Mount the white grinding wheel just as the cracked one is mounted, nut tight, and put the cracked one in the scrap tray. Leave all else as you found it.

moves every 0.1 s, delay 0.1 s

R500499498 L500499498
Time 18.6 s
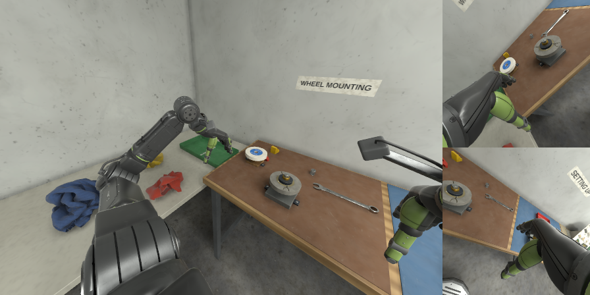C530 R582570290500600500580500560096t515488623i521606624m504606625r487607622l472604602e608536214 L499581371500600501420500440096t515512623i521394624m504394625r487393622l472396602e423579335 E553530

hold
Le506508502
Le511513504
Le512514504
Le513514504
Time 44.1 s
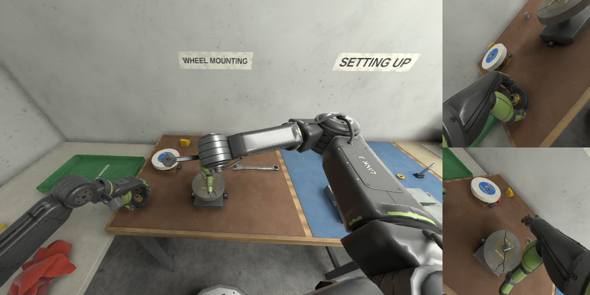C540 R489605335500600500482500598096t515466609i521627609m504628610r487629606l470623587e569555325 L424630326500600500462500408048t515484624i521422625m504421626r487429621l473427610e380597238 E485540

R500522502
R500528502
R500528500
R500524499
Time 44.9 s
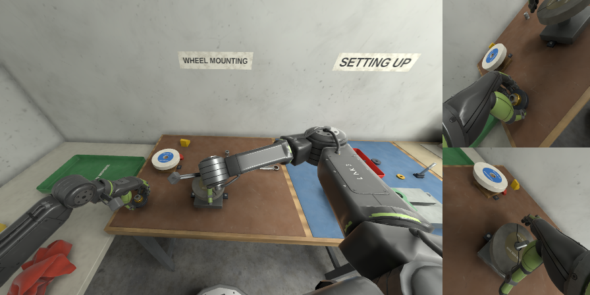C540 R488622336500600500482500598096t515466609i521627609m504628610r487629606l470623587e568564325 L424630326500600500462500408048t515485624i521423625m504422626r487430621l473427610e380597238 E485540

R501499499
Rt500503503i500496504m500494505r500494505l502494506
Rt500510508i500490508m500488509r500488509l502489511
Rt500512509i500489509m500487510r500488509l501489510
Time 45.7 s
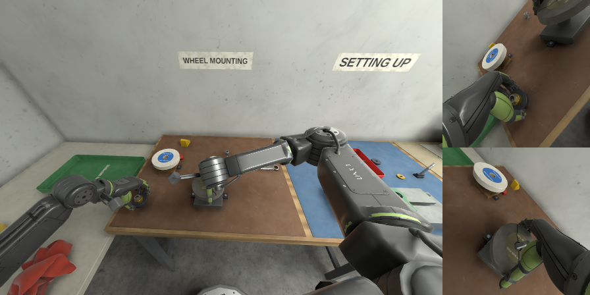C540 R488622336500600501482499598096t515473616i521616619m504612623r487610620l472605602e568564325 L424630326500600500462500408048t515485624i521423625m504422625r487430621l473427610e380597238 E485540

Rt501524508i499488502m500496498
Rt501526509i499484504m500491501
Rt501524508i499480507m500485504r500498501l500501499
Rt501526506i500478507m500484504r500495502l500499501
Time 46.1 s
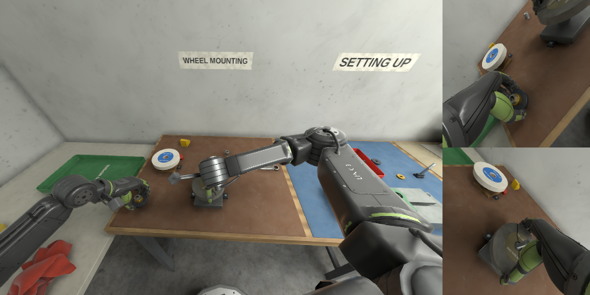C540 R488622336500600500482500598096t515479619i521614618m504613621r487611619l472605602e568564325 L424630326500600500462500408048t515485624i521423625m504422625r487430621l473427610e380597238 E485540

Rt501528506i500476508m500483505r500494502l500498501
Rt500529506i500477507
R501499498r500495501
R501491498
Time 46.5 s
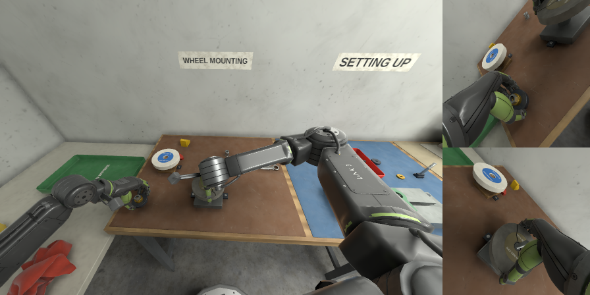C540 R488622336500600501482499598096t516480619i521615619m503613623r487609621l473603603e568564325 L424630326500600500462500408048t515485624i521423625m504422625r487430621l473427610e380597238 E485540

R501482499
R501470499t497526505i499474507m501482502r501495501
R501463498
R501460498t495526505
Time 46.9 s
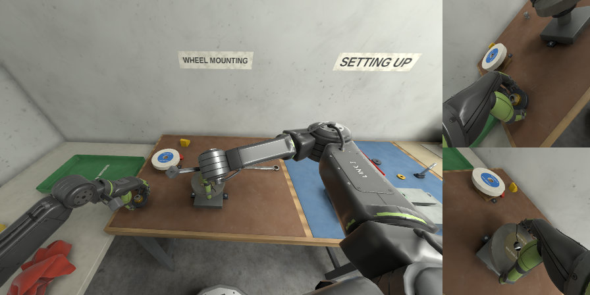C540 R488614335500600500482500598096t517480619i521615619m504612623r487608620l472603603e568561324 L424630325500600500462500408048t515485624i521423625m504422625r487430621l473427610e380597237 E485540

R504463500
R517471505500502500500
R533480509500504500500
R546489512500505500500t495526505r501496501
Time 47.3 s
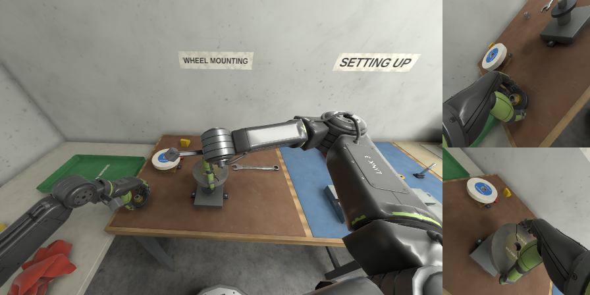C540 R495600338500600500485500599096t517480619i521614619m504612623r487608620l472603603e576553323 L424630326500600500462500408048t515485624i521423625m504422625r487430621l473427610e381597237 E485540

R553497513500506500500
R555500513500506500500 L502498499
R554500514500506500500t495525505
R553500514500507500500
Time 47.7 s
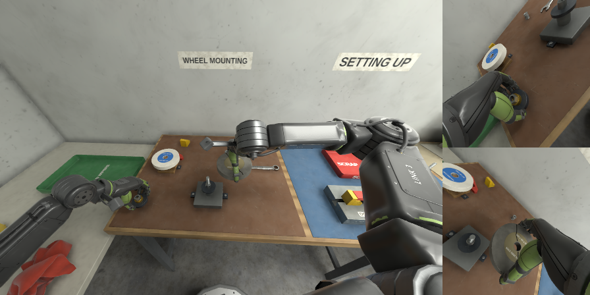C540 R518600344500600500494500600096t516480619i521614619m504612623r487609620l472603603e596554313 L424630326500600500462500408048t515485624i521423625m504422625r487430621l473427610e380597237 E485540

R553500514500507500500
R553500514500506500500
R553500514500506500500
R553500513500507499500t495524505i499474507r501495502
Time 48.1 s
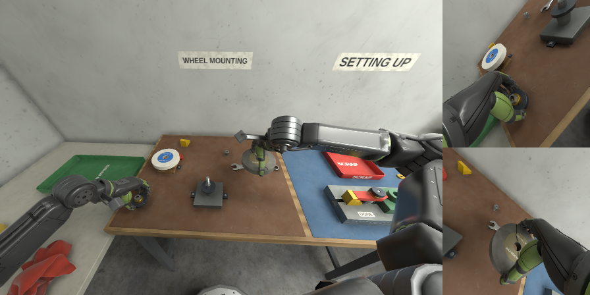C540 R541602350499600499504501600096t515480619i521614620m504612623r487609620l472603603e613556299 L424630326500600500462500408048t515485624i521423625m504422625r487430621l473427610e380597238 E485540

R553499513500507499500
R552499514501507500500
R552500514501507500500t496524505r501493502
R553500514500506500500
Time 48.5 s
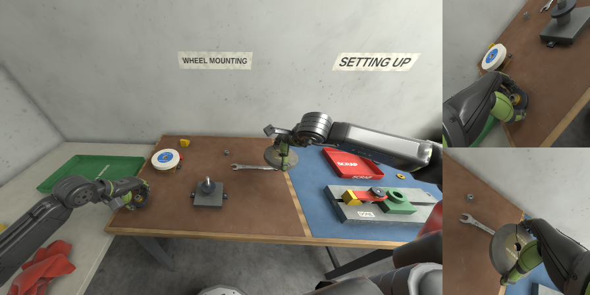C540 R561602356499600500513500599096t514479619i522614620m504612623r488608621l472603603e620557288 L424630326500600500462500408048t515485624i521423625m504422625r487430621l473427610e380597238 E485540

R552499514500506500500
R552498514500506500500t497523505r501493502
R552499513500507500500
R552499513501507499500
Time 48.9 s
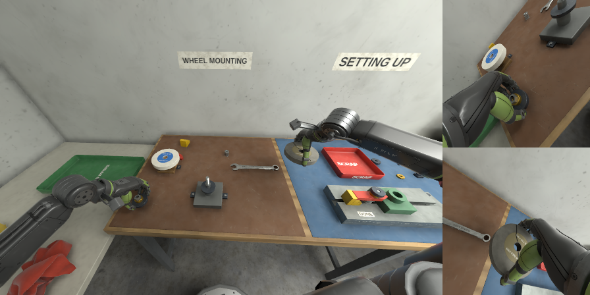C540 R584603362499600499522501598096t514479619i522614620m504612623r488608621l472603603e625557278 L423630326500600500462500408048t515485624i521423625m504422625r487430621l473427610e379597238 E485540

R551499513501506499500
R551499514500506500500
R551499514500507500500t498522505r501492502
R552499514501507500500
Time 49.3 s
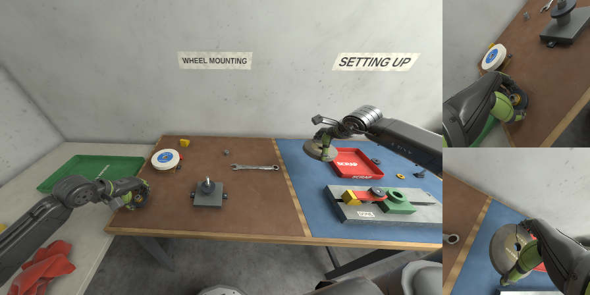C540 R607605369499600499531501595096t514479619i522614620m504612623r488608621l472603603e627557274 L423630326500600500462500408048t515485624i521423625m504422625r487430621l473427610e379597238 E485540

R551499513501506500500
R552499513500506499500
R551499514500507499500
R550499514501507500500 Lt501476495i499511499m500512497r501501500
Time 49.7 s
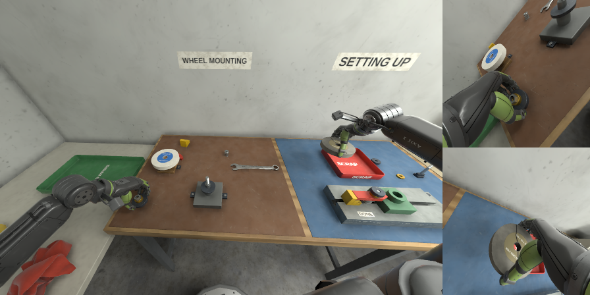C540 R631606375500600499540501591096t515479619i522613620m504612623r488608621l472603603e626558275 L423630326500600500462500408048t515485624i521423625m504422625r487430621l473427610e379597238 E485540

R550502514501507500500e490499522 Le500500502
R547511513500507500500e486500527
R541519512501508499500e483505530
R527530508500507499500e483509525
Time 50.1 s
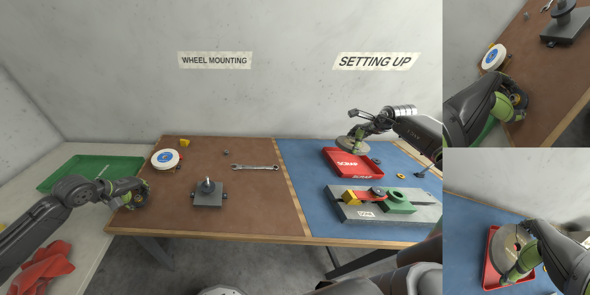C540 R652610381499600499550501587096t515479619i522613620m504612623r488608621l472603603e622558285 L423630326500600500462500408048t515485624i521422626m504422626r488430621l473427610e379596238 E485540

R514533504500506499500
R505526501501504499500
R500517499501503500500t497521505i499473507
R498506498
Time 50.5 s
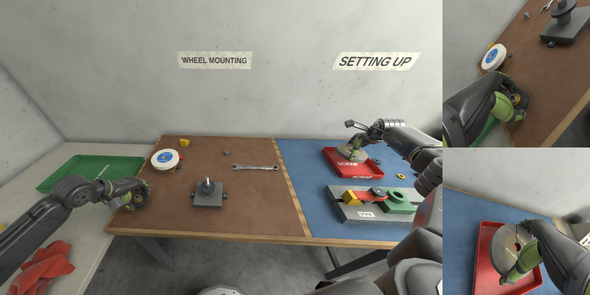C540 R659624383500600500557500582096t515479619i521613620m504612623r488608621l472603603e616563293 L423630326500600500462500408048t515485624i521422626m504422626r488430621l473427610e379596237 E485540

hold
hold
hold
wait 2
R497496498
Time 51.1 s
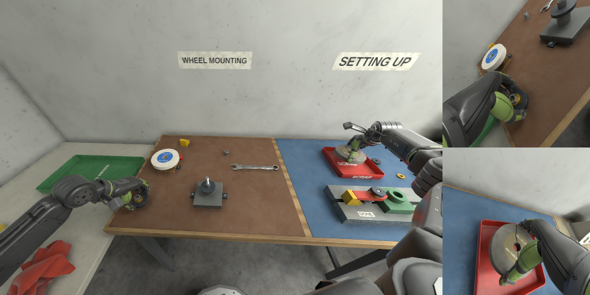C540 R659625383500600500557500582096t515478619i522613620m504611623r488607621l472603603e616563293 L423630326500600500462500408048t515485624i521422626m504422626r488430621l473427610e379596237 E485540

R496496497
hold
hold
hold
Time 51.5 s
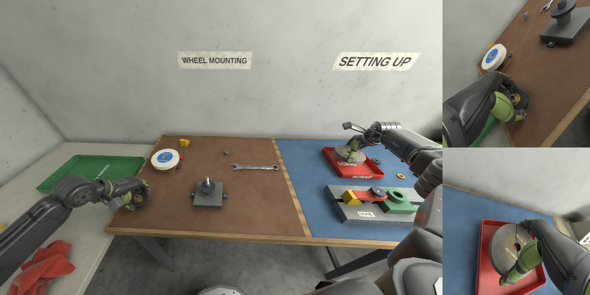C540 R658625383499600500557500582096t515478619i522613620m504611623r488607621l472603603e617563292 L423630326500600500462500408048t515485624i521422626m504422626r488430621l473427610e379596237 E485540

R503500493501500499500
R507504489503500498500 Lt499476495
R507511489
R502517494
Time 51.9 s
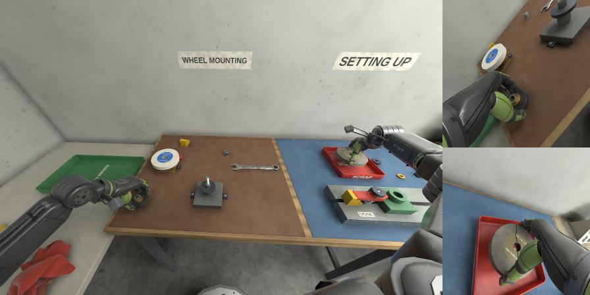C540 R660627380501600502557497582096t516478619i522613620m504611623r488607621l472603603e618563290 L423630326500600500462500408048t515485624i521423626m504422626r488430621l473427610e379596237 E485540

R499517498
R498514499
R499510498
R499509497t502518505i499480505m500488502r501494502
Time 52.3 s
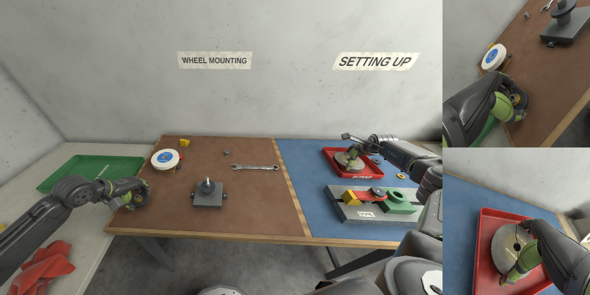C540 R661635380501600503557497582096t516478619i522613620m504611623r488607621l472603603e617566290 L423630326500600500462500408048t515485624i521423626m504422626r488430621l473427610e379596237 E485540

R499503498t498505502i500493503m500496501r500498501
Rt500499499i500501499m500501499r500501499l500501499
Rt498497498i500503498m500503498r500503498l500503498
Rt498496497i500504497m500505497r500504497l500506496
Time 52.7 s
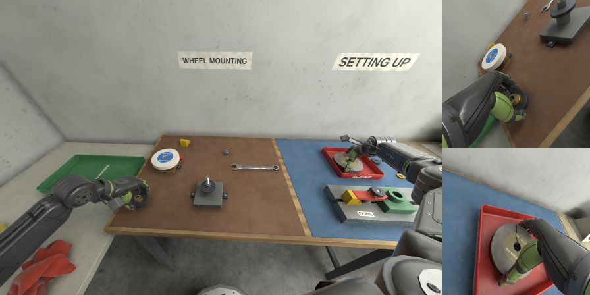C540 R661637380501600503557497582096t516476617i522616619m504613622r487609620l472604602e617567292 L423630326500600500462500408048t515485624i521423626m504422626r488430621l473427610e379596238 E485540

Rt500492494i500509493m500511492r500514491l500511492
R499499498t501493494i499507495m500508494r500511493l499510492
Rt497498497i499503498r500509494l499508493
Rt499502500m500500499l499505496
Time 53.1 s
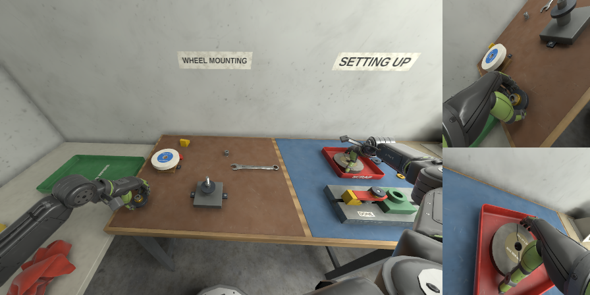C540 R661637380501600503557497582096t516468612i521623613m504622616r487620613l472615594e617567292 L423630326500600500462500408048t515485624i521423626m504422626r488430621l473427610e379596238 E485540

Rt499504502i500498501l500502499
Rl500501499
hold
Rt500499500
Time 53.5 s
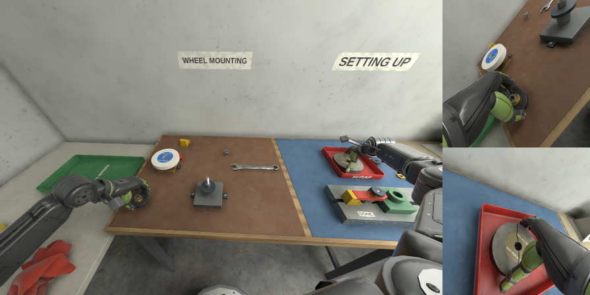C540 R661637380501600503557497582096t515471613i521621614m504622615r487622612l472617592e617567292 L423630326500600500462500408048t515485624i521423626m504422626r488430621l473427610e379596238 E485540

Rt500499500
Rt500501501
hold
R500498499
Lt500476495i500511498r499501500
